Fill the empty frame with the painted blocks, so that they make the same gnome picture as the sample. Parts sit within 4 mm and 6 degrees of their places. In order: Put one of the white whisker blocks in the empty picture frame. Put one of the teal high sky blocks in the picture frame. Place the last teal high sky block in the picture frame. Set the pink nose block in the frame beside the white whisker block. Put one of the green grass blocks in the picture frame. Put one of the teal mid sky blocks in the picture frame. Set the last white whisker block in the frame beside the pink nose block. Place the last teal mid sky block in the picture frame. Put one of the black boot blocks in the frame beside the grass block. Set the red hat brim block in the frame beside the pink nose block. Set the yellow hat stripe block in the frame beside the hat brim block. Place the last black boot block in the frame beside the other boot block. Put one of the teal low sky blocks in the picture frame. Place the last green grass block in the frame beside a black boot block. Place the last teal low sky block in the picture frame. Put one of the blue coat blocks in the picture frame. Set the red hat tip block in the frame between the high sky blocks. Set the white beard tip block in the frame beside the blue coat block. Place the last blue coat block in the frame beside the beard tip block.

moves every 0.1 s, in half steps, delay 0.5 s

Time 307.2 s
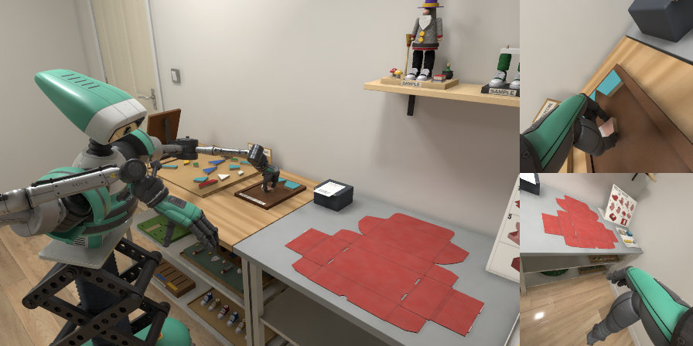C523 R455623444499600500600501495096t515488623i521606624m504606625r487607622l472604602e358578400 L506671621485598514431500428015t515474624i515433625m507455562r490457556l478458551e419628633

Li500499500m500501507r500501506l501502505
Lt500501500i500499500m499500505r500501505
Lm499500502r500500504l500500503
Lm500500502r500500502l500500502
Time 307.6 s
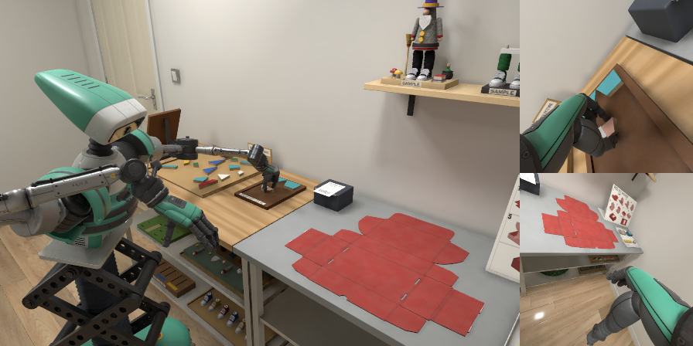C523 R455624444499600500600501495096t515488623i521606624m504606625r487607622l472604602e358578400 L506671621485598514431500428017t515475624i515431625m507456565r490458558l478459552e419628633

L500496500t500504500i500497500r500500502
L500478500l501500501
L498460505l501500501
L489460523499496498500r500500501
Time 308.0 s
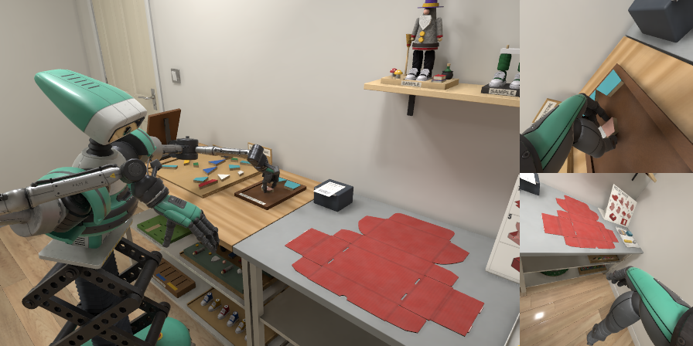C523 R455623444499600500600501495096t515488623i521606624m504606625r487607622l472604602e358578400 L506671621485598514431500428018t515476624i515430625m506457572r490459564l478460557e419628633

L476472550496492497500
L460480585496488496500
L450482613495486494500
L444486625495484494500
L443488626495484494500m500500501
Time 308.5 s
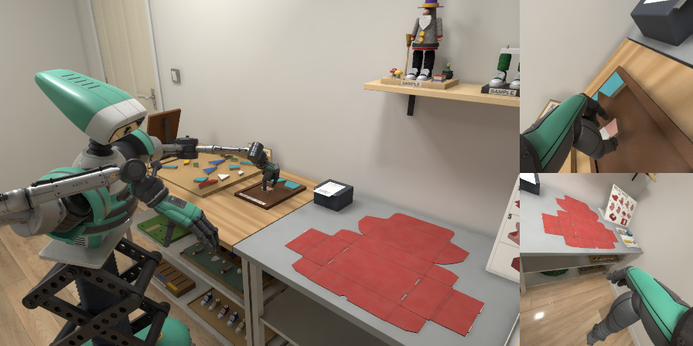C523 R455624444499600500600501495096t515488623i521606624m504606625r487607622l472604602e358578400 L506667621485598514430500428022t515479624i515427625m507457574r490459565l479461559e419627634

L443492626495484494500
L443494626496484493500
L443496626496484493500
L441498626497484495500
